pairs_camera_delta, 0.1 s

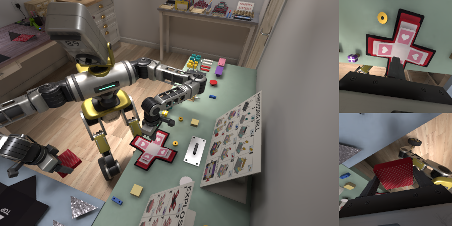R -431 205 714, 15 48 86, -81 -43 38, 86. L -76 118 847, -2 69 73, -43 65 -63, 0. Base. Camera 774, 2 -69 -72

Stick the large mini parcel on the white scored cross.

R: position x=+0 y=+0 z=+0 grip=-2 | L: position x=+2 y=-14 z=-5 rotation rx=+0.1 ry=+0.4 rz=-0.4 | base forward=+0 left=+0 turn_left=+0.0
